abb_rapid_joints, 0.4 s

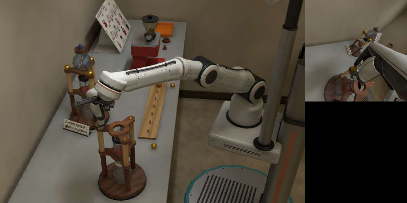R joints -59 51 31 -88 131 46, 540 520 330, 3 -4 -100, 73 -68 5, 15, tips 23 40 177, 22 89 178, 10 63 99, -14 59 88, -30 57 80. Torso joints 471. Base. Camera -102 1466 1244, 32 -74 -59, -92 -40 -1
MoveAbsJ [-59.2,51.4,30.7,-87.9,131.4,46.5], vmax, fine, tool0;
g_MoveTo 15.2;
Set_thumb [22.7,39.7,176.6];
Set_index [21.8,89.1,177.8];
Set_middle [9.6,63.4,98.7];
Set_ring [-14.2,59.0,88.1];
Set_little [-30.4,57.2,79.7];
Set_torso [471.0];
Set_base [0.0,0.0,0.0];

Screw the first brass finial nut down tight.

g_MoveTo 3.1;
Set_thumb [1.6,49.2,176.7];
Set_index [41.0,81.1,178.0];
Set_middle [9.5,63.3,98.3];
Set_ring [-14.2,59.0,88.0];
Set_little [-30.0,57.3,79.4];
Set_base [0.1,0.1,0.0];
